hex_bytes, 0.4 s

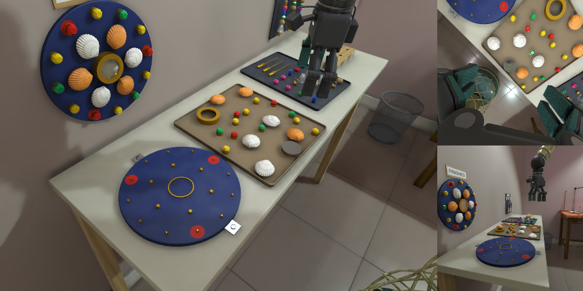R 218 306 542, 0 100 0, 14 0 99, 112. Base. Camera 523, 4 69 73, 100 -6 0

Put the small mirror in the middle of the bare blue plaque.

82C83EA2B818802192002800800800
